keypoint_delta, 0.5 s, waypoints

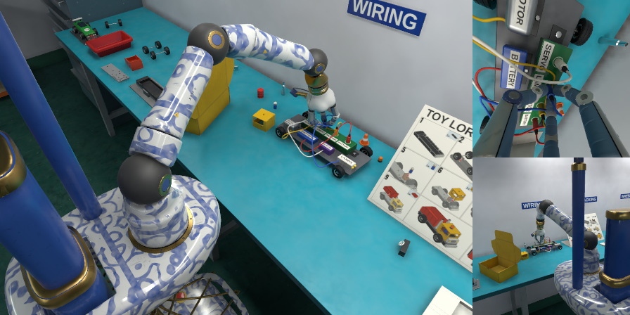R 260 712 911, 26 95 15, 85 -30 44, 10, tips 0 -14 147, 10 6 147, -12 7 147. Base. Camera 790, -4 69 73, 100 5 0

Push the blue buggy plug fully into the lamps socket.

R501498501486504493513495507t500528482i467482471m532481472 B500500500
